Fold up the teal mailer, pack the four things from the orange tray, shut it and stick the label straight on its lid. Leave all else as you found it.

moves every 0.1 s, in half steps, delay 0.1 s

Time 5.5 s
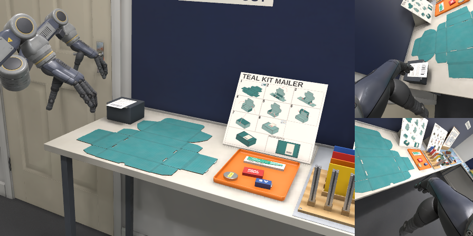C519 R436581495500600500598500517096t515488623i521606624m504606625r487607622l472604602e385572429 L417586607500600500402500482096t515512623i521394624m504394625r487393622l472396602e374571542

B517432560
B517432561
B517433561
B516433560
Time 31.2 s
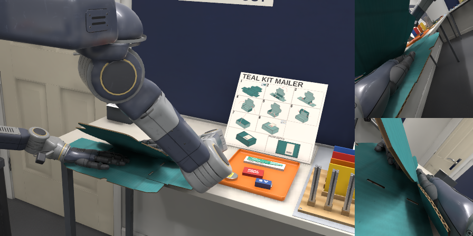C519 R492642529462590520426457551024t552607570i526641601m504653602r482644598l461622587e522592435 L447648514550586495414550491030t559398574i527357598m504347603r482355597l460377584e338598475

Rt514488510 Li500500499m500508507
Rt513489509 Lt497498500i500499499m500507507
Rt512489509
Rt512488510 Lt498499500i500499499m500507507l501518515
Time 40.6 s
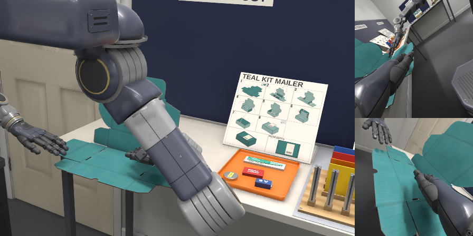C519 R480636498474594520459470586028t555604574i526641601m504653602r482644598l461621587e521589391 L396634516531594486413533535028t555396574i527356597m504349605r483355597l460377585e316574477

R479504510l499502497 L465496507e495482514
hold
hold
hold
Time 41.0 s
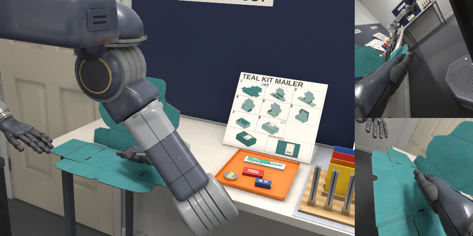C519 R475637501474594521459470586028t555604574i526641601m504653602r482644598l460621587e519592394 L387634518528595486415531542028t555396574i527356597m504349605r483355597l460377585e314570478

hold
hold
R501502499 L500502497
hold
L501500499
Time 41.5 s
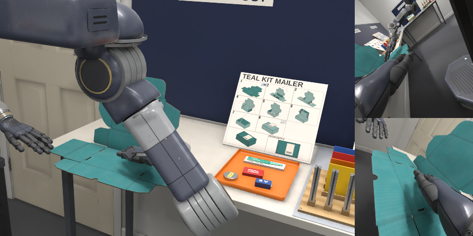C519 R475637501474594521459469586028t555604574i526641601m504653602r482644598l460621587e519592394 L387634518528595486415531542028t555396574i527356597m504349605r483355597l460377585e314570478

L501500499500502500500
hold
hold
R483506497500498500500
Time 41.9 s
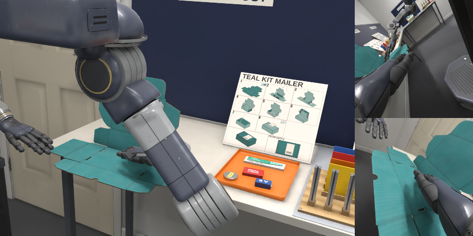C519 R475637501474594521459469586028t555604574i526641601m504653602r482644598l460621587e519592394 L387634518528595486415531543028t555396574i527356597m504349605r483355597l460377585e314571478

R469512495
R476520496500498500500
R490528499
R499532499
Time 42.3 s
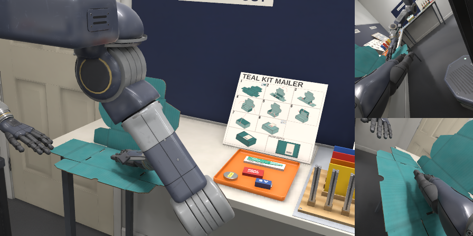C519 R471642501473594520457470585028t555604574i526641600m504653602r482644598l460621587e517593395 L387634518528595486415531543028t555396574i527356597m504349605r483355597l460377585e314571478

R500530497l500502497
R503520491
R508514486l500501499
R515510479497502500500i500502497l500500499
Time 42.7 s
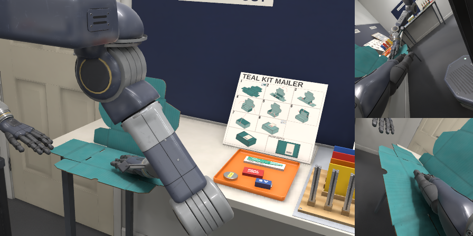C519 R471645500473594522457468585029t555604574i527642599m505655600r483647595l460624585e518593395 L387634518528595486415531543028t555396574i527356597m504349605r483355597l460377585e314571479

R518508473i500502497
R514508480496502499500i500502496m499498503r499497504l500497502
Ri500502496l499499499
Ri500502496r499496505l499499499
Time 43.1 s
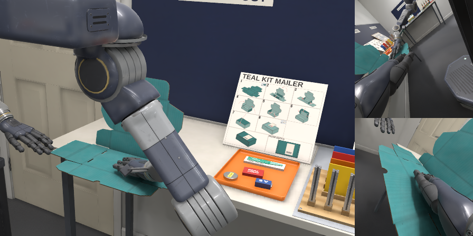C519 R473645497474594523458468585030t555604574i527642599m505655600r483647595l461623585e518591391 L387634518528595486415531543028t555396574i527356597m504349605r483355597l460377585e314571479

Ri500502495l499500499
R503504494r499497504l499499498
R503488494i500501498l499500498 L500502494
R503468497494500500500i500500501r499497503 L497504489
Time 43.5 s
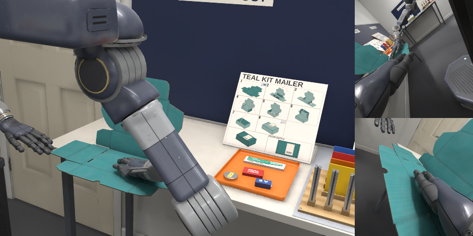C519 R473645497474594522458468585030t555604574i527644595m504654601r482647596l460623585e518591391 L387634518528595486415531543028t555396574i527356597m504349605r483355597l460377585e314571479

R501452507496492496500i500498503l500499500 L496506484
R500448517496482490500i500499502r500501498l501498503 L494508480
R500452523494476486500m500500499l501499503 L493510479e494494486
R499456524494474483500 L491510480e491488489
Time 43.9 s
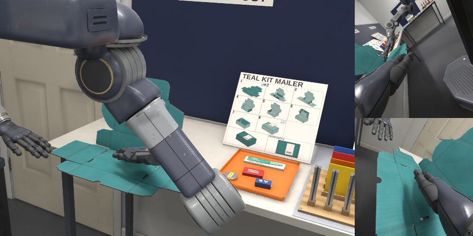C519 R474635500477596517449474582029t555604574i527644597m504653603r482644598l460622585e522590395 L386636514528595486415531543028t555396574i527356597m504349605r483355597l460377585e314571476

R497458525496474484500l500501500 L491510480500498500500e491486492
R497460525496472484500l499501499 L493510479e493486493
R497460525496472484500 L493510479e494488492
R497460525496474484500 L493510482e496490493
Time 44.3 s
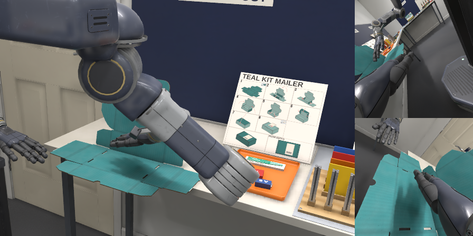C519 R474626505487599508430485570029t555604574i527644597m504653602r482645597l460623586e531585412 L384638510528595486415531542028t555396574i527356597m504349605r483355597l460377585e312568473

R499468521496480487500 L494508483e494490497
R500476514497486492500 L496506487e494490500
R500486506499492496500 L497502492e497494503
R500496500
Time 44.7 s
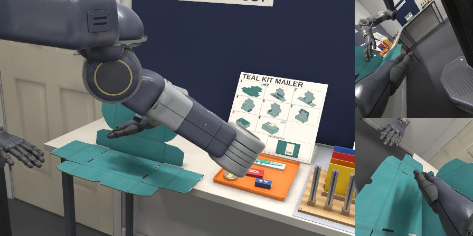C519 R474620510495600504420493559029t555604574i527644597m504653602r482645597l460623585e536578427 L383640508528595486415531542028t555396574i527356597m504349605r483355597l460377585e311566472

hold
R500500497501500501500
hold
hold
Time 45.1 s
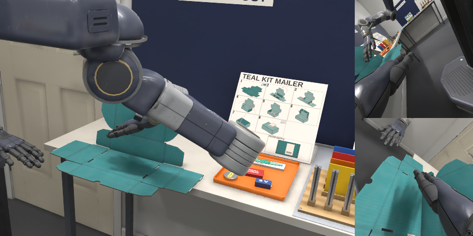C519 R474620510494600504419493559029t555604574i527644597m504653602r482645597l460623585e536577427 L383640508528595486415531542028t555396574i527356597m504349605r483355597l460377585e311565472

Rt501500500
Rt511492504i500495505m501498502r501498502
Rt523467521i499485515m501488512r501481515l501492507
Rt513438538i498476520m502472519r504429520l506459519
Rt479415545i497470520m502461519r507403486l515426501
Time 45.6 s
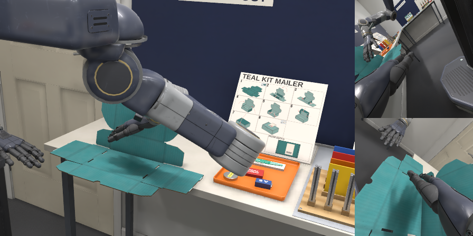C519 R474620510494600504420493559039t573585586i526634607m505645610r483632608l461617591e536577427 L383640508528595486415531542028t555396574i527356597m504349605r483355597l460377585e311565472

Rt441415529m501470511r507424451l517430468
Rt446445511i499487506m500482504l505459460
Rt468472498l505491473
Rt488490497r500500494l504500491
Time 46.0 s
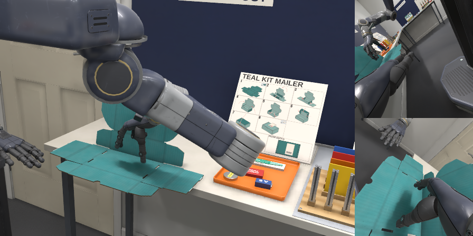C519 R474620510494600504420493559096t522494625i524607623m506608625r490541569l476538566e536577427 L383640508528595486415531542028t555396574i527356597m504349605r483355597l460377585e311565472

Rl502501496
hold
hold
R501500501t500502501i500498501m500498500 L501502499
R503502503500498497500t500504501i500495501m500495500 L501506499e500494511
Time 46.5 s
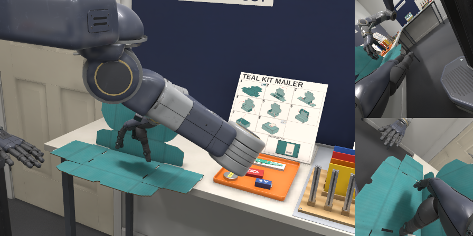C519 R474620510494600504420493559096t515487623i524606624m506607625r490541566l479539560e536577427 L383640508528595486415531542028t555396574i527356597m504349605r483355597l460377585e311565472

R503506503t500504501i500496501 L500512497e499492513
R504508504500498497500t500504501i500495501m500496500 L500514497e503504508
R503506506500496497500t500506502 L501514499
R503504506499496496500t500514503i500493502m500494501r500500498l500500498 L503512497
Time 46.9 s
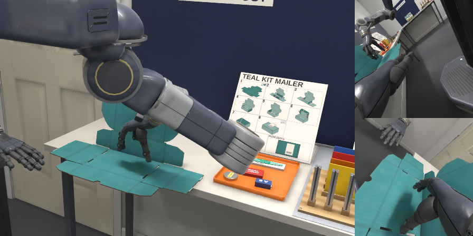C519 R475621511496600504418495558094t515492624i524601625m506601625r490541566l479539560e536577429 L383643508528595486415531542028t555396574i527356597m504349605r483355597l460377585e311566474

R503506506t500503500i500496500m500495500r500499500l501500500 L503512497
R504508504500498497500m500495500 L500514497
R504506504500496497500t500496498i500500499m500496500r500500501l500500501 L500514497
R503506506500498497500t500501499i500498499m500495500 L501512499
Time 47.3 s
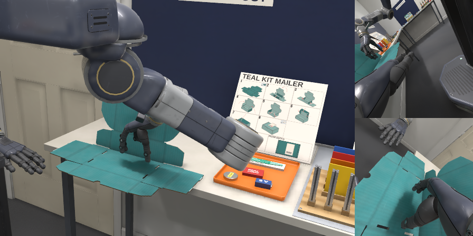C519 R475623513499600503417497556083t515498625i523595626m506595625r490540566l479539560e536576432 L383646507528595486415531542028t555396574i527356597m504349605r483355597l460377585e312568474

R503506506500498497500t500504500i500496500m500496500 L503514497
R501506504500496497500t500505500i500496500m500495500 L503514497
R503506506499496496500t500505500i500495500 L501512499
R506506506499498496500t500504500i500496500m500495500 L501512499
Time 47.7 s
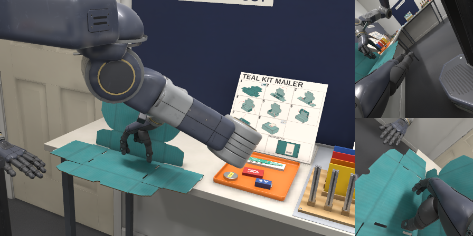C519 R476624514500600502416499554075t515501625i523592626m506591625r490540566l478539560e536576434 L384649507528595486415531542028t555396574i527356597m504349605r483355597l460377585e313569475

R504508504500498497500t500504500i500495500 L501514499
R503512503500498497500t500504500i500495500m500497500 L500514497
R501524501t500504500 L504512496
R500534500t500505500m500497500 L508512494
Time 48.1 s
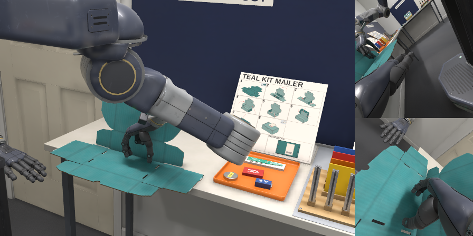C519 R477626516503600501415502552065t515506625i523586625m506586625r490540566l478539560e535575436 L384652507528595486415531542028t555396574i527356597m504349605r483355597l460377585e314571475

R500532500t500513500i500494500m500493499r500500497l501500498 L522510488e504506507
R501524499t500503500i500498500m500498500r499500500l501500500 L538506481e504506507
R504526496500500497500t500497500i500503500m501502500r500500501 L555502472e507510504
Rl500500501 L570500468e504504518
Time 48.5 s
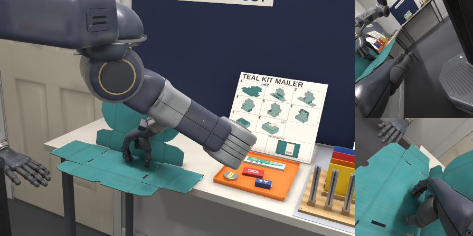C519 R476630516502600503415500552053t515513624i523582625m506581625r490540565l479539559e534578435 L390655504528595486415531542028t555396574i527356597m504349605r483355597l460377585e315574476

Rt500495500i501504501m500503500 L577498467e505500532
Ri501505501m500503500 L579496465e509506528
Rt500494500 L580496464e516516524
Rt500494500i501506501 L577494464501500499500e519520524
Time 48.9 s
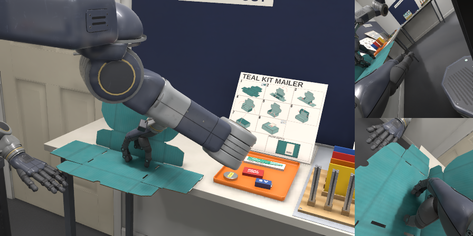C519 R476630516502600503415500552056t515512624i524581625m506585625r490540566l479539560e534578435 L407655496527595486414531542028t555396574i527356597m504349605r483355597l460377585e318575483

Rt500493500i501507501m500500501 L560480470
Rm500499500 L541464481
Rt500492500i501508501m500499500 L524448495500500497500
Ri501509501 L516436507499500496500
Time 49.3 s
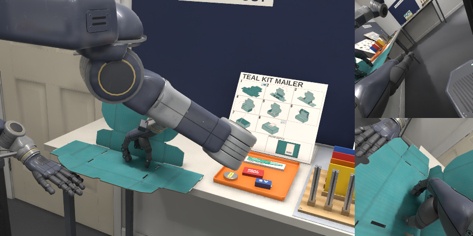C519 R476630516501600503415500552057t515511624i524581625m506585625r490540566l479539560e534578435 L418651490528595486414531542028t555396574i527356597m504349605r483355597l460377586e319576486

Rt499492500 L517436520497500494500
Ri500510500 L520446531499496493500l500499499
Rt500497500i500510500 L523460536500486494500e500492511
Rt500497500 L526472539500478497500l499499498e500494508
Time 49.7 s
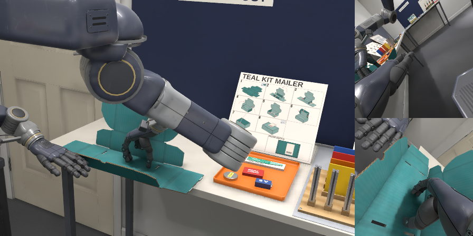C519 R477630516501600503415499553061t515507624i524582625m506584625r490540566l479539560e534578435 L423637494533593485415536538028t555396574i527356597m504349605r483355597l461377586e318573489

Rt500497500i501510500 L526484539501470501500
Rt500498500i501510500 L523496539501464504500l497499498
Ri501510500 L517508539501462507500
Rt500498500i501510500 L513520538501464507500
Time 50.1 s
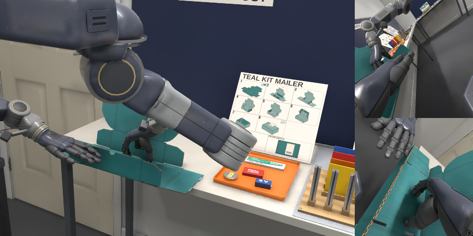C519 R477630516501600503415499553061t515507624i523583625m506584625r490540566l479539560e534578435 L428634501533594492409534522028t555396574i527356597m504349605r483355597l464377585e318572490

Rt500499500 L509530528501474504500l495500500e507498518
Rt501501500i501504500 L503538517500484503500l495501501e509508508
Rt501509501i501497501m500497500r500500499l500500499 L500542508r499501501l495503502
Rt501515499i500493500m500494499r500500497l500500497 L497546506497496503500r498501502l494503503
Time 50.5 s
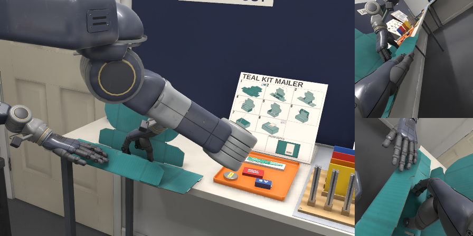C519 R477631516501600503415499553065t514506624i523588625m506584625r490540566l479539560e534578435 L430639507532595500405532505029t555396574i527356597m504349605r484353595l462374581e320572493

Rt502518499i500491500m500493499l501500497 L496548504m500498498r498504506l495506506
Rt502518499m500495499r500500497 L494548506m500499499r498506508l495508510
Rt502510500i501491500m500499500r500500497l501501497 L493542504
Rt501504500i501493500m500502501r500500497 Lm500503503r497509512l496511514
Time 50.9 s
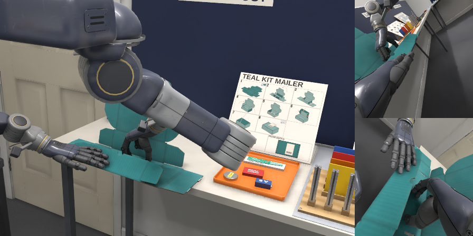C519 R476630516502600504415500553051t514516624i522587625m506577624r490540563l479539557e534578435 L431643507538593503407537504031t555396574i527356597m504345600r483348588l460369574e321579484

Rt501501500i501494500m500504501r500500497l500500498 L490534507r497509512l496512515
Rt501499500i501495500r500501498l500501498 Lm500503502r497511513l496513516
Rt501498500i501496500m500503500 Lm500502501r497513515l496516518
Rt501497501i501497501r499501501l500500501 Lm500502501r497514515l496516518
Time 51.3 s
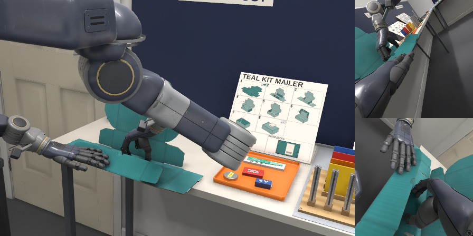C519 R476631516502600504415500553053t514515624i522586625m506580625r491541559l479540554e534578435 L432643507539592502408538503030t555396574i527356597m505346601r483349590l459370575e321580483

R506524497r499500502l500499502 Lm500501500r496511513l496517519
Rt501496501m500502501r500500503l500499503 Lm500501502r496512513l497518519
Lm500499501r497512513l497519519
Rm500501500r500500502l500500502 Lr497513514
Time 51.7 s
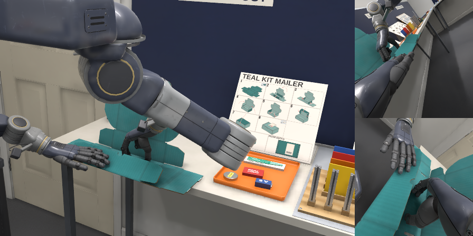C519 R476630516502600504415500553054t514515624i522586625m506583625r490541561l479540555e534578435 L432643507539592503408539503029t555396574i527356597m505347601r482351592l459372578e321580483

Lr497513514l498520519
Rt501495500r500500501 Lm500500499r498514514l499520519
Rr500500501l501500501 Lm500501500r498514515l499521519
Lr499517517l499521519
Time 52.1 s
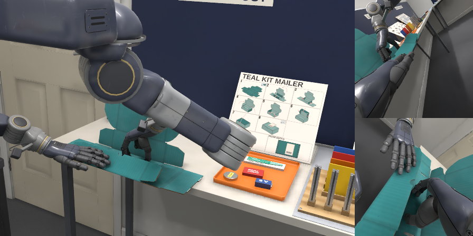C519 R476630516502600504415500553055t514515624i522586625m507583625r490541563l478540557e534578435 L432642507539592504408539504029t555396574i527356597m505347602r482353594l458374580e321580484

Lr498515515l500521519
R506526497496498496500 Lm500499500r499517516l500522519
Lr499517516l500521518
Rr500500501 Lr499517516l500521518
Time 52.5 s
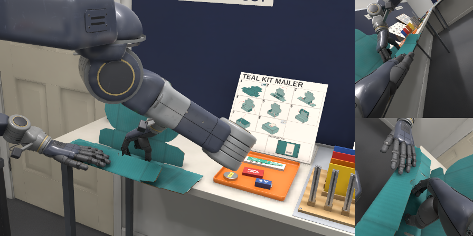C519 R476630516502600504415500553055t514515624i522586625m507583625r490541564l479540558e534578435 L432642507539592504408539504030t555396574i527356597m505347602r482354595l458375582e321580483

Lr499517516l501522518
Lr499517516l501522518
Lr499517516l501522519
Lr499517516l501522518
hold
Ll501522518
Ll501523518
hold
Ll501523518
Lr499516514
hold
Ll502523518
hold
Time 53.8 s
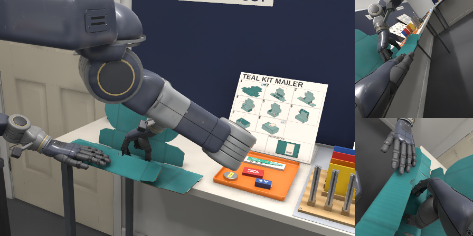C519 R476630516502600504415500553055t514515624i522586625m507583625r490541565l479540558e534578435 L433641507540592504408539504030t555396574i527356597m505346602r483355598l460377585e321580483

hold
hold
hold
Ll501523517
Lr498515514
hold
hold
Lr498515513
hold
hold
hold
Ll500522516
Lr497514512
Ll500521516
hold
Lr498514513
hold
Ll500521516
hold
Lr498514513
Ll500520516
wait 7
Ll499521516
L483540506
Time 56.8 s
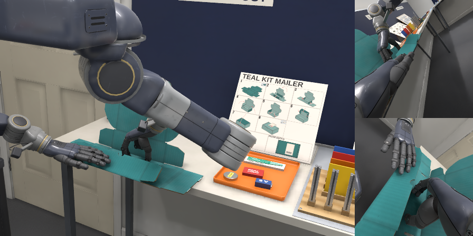C519 R476630516502600504415500553055t514515624i522586625m507583625r490541565l479540558e534578435 L432642507539592504408539504030t555396574i527356597m505346602r482355597l460377585e321580483

L482528507
L482512507l500520516
L483494506l500519515e494444572
L482484499l500516511
